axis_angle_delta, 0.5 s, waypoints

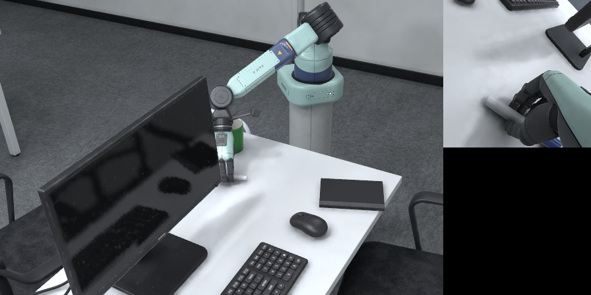R 530 -442 755, 3 7 -100, 94 -35 1, 15, tips 15 31 125, 21 62 126, 4 61 125, -12 60 122, -28 62 109. Camera 1983 -707 1809, -83 14 -54, 21 98 -6

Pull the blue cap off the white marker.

position: 0.0 0.0 -0.2; rotation: 0.66 0.75 0.04 0.2; gripper: 0.0; thumb: 0.2 2.5 -0.9; index: -0.1 -1.4 -0.4; middle: 0.0 -0.5 -0.2; ring: 0.0 -0.6 -0.1; little: 0.0 -0.4 0.0
